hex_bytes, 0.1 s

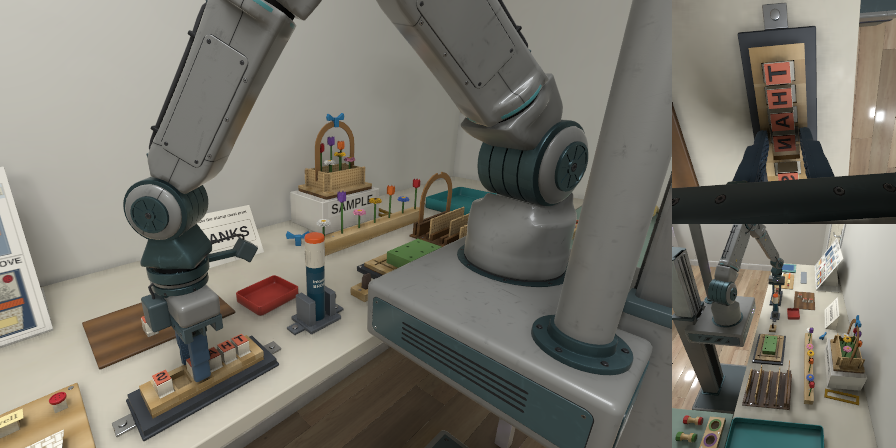R -192 341 391, 0 100 0, 67 0 -74, 32. Base. Camera 385, 0 34 94, 100 0 0

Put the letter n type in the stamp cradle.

8038037E3800800800B52800800800
